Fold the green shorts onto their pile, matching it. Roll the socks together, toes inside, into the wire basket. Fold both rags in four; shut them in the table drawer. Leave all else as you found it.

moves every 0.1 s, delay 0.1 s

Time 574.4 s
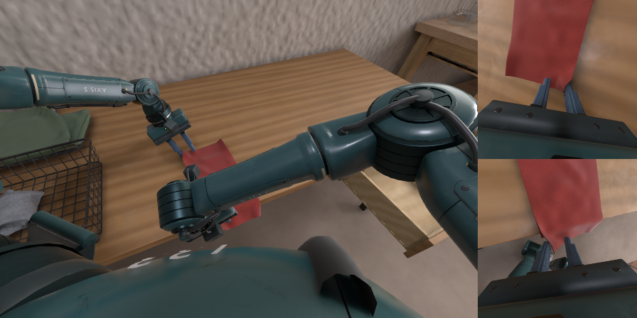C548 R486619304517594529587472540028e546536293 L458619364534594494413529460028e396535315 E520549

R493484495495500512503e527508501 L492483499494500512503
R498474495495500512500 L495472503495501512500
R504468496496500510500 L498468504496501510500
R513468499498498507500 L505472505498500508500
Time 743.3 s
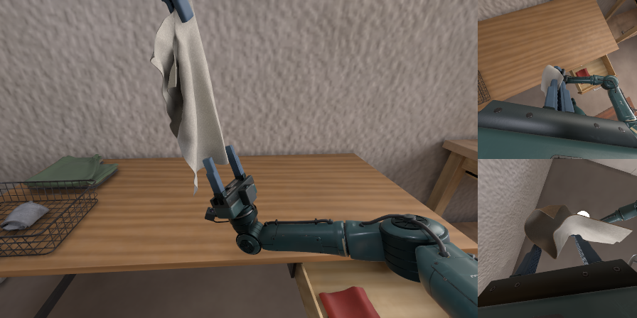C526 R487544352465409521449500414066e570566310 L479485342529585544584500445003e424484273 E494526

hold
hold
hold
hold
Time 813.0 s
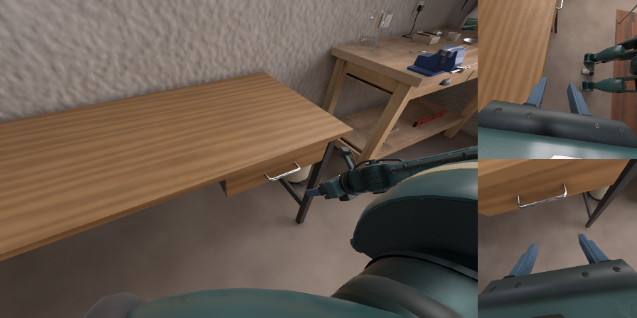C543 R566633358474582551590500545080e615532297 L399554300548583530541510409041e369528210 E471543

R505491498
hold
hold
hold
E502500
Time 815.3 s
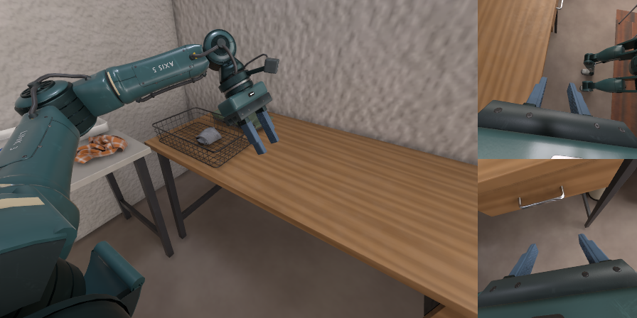C534 R643633224534582546580500440080e609530152 L516558349549583471438510422041e422531335 E534534

L494524485
L493530481500500500512
L493534478
L493535477500500500505
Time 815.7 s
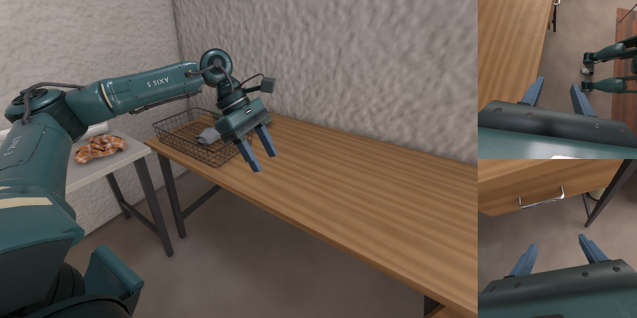C534 R643633224534582546580500440080e609530152 L514567343549583472438510423055e418535333 E534534

L493534478
L493533478499500500506
L492534478
L492533478500500500506
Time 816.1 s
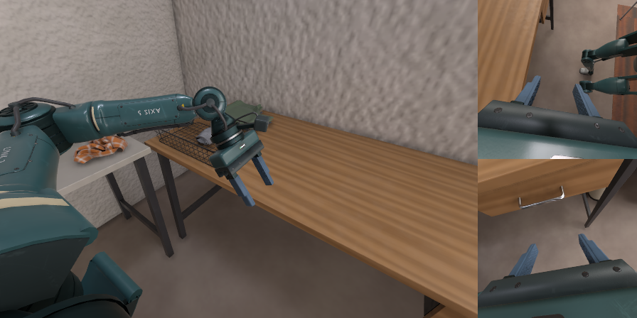C534 R643633224534582546580500440080e609530152 L511581334549583471438510422066e412539330 E534534

L493533478
L493533478500500500505
L493534478
L493532479500500500503
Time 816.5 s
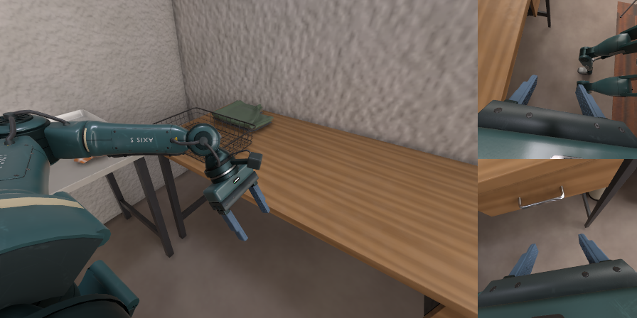C534 R643633224534582546580500440080e609530152 L508595325549583471438510423077e407543327 E534534

L494527483e496503497
L496519488e498499499
L498510494e500499500
Le500501500
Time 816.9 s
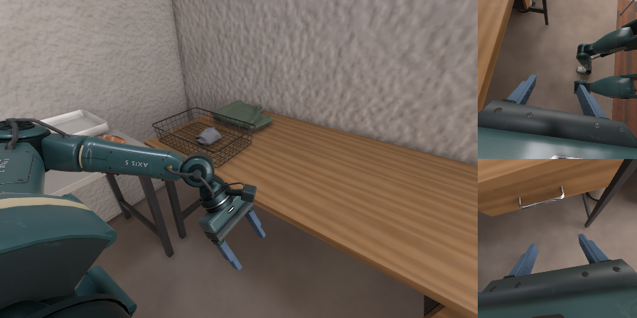C534 R643633224534582546580500440080e609530152 L506607317549583471438510423080e406544325 E534534

hold
hold
hold
L500500500
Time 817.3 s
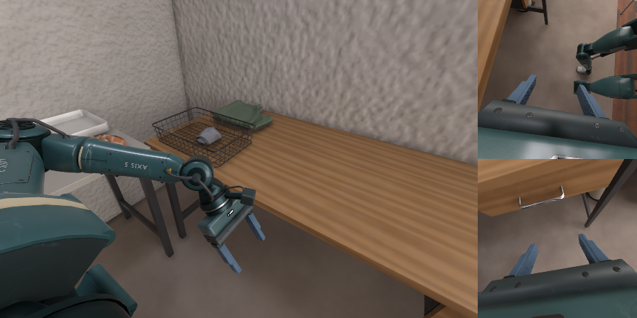C534 R643632224534582546580501440080e609529152 L506607317549583471437510423080e406544325 E534534

hold
hold
hold
hold
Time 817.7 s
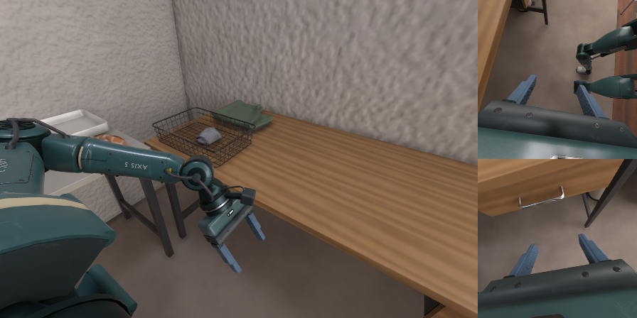C534 R643632224534582546580500440080e609529152 L506607317549583471437510423080e406544325 E534534

hold
hold
hold
hold
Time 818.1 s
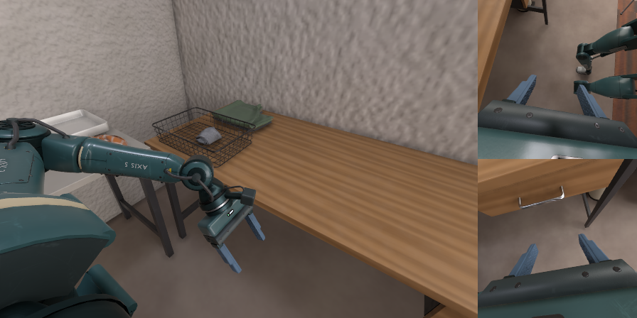C534 R643632224534582546580500440080e609529152 L506607317549583471437510423080e406544325 E534534

done
